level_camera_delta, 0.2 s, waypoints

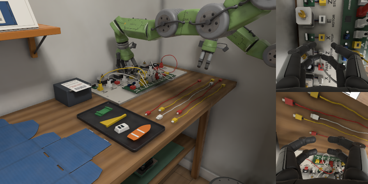R 343 328 1049, -17 99 -1, -36 -8 -93, 27, tips 19 -21 131, 18 22 130, -18 21 131, -18 -21 131. L -51 361 1062, 12 96 24, 75 7 -66, 38, tips 18 31 147, 18 -23 147, -18 -12 144, -18 5 142. Base. Camera 416, 1 41 91, 100 -1 0

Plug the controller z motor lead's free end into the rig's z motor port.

R500500500500500500501t500499500i500500500m500500500r500500500 L501500500500500499499t500500500i500500500m500518492r500483491 B500500500
